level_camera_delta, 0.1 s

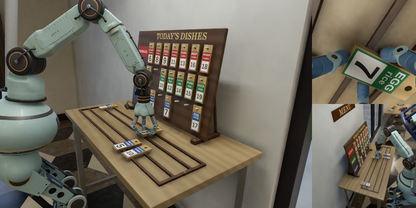R -50 421 931, 2 100 0, 82 -1 57, 48, tips 0 -30 145, 29 15 146, -29 15 145. Base. Camera 1201, 0 29 96, 100 -1 0

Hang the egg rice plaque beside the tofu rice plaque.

R498467511496500487485t500511497i482492493m518492493 B500500500
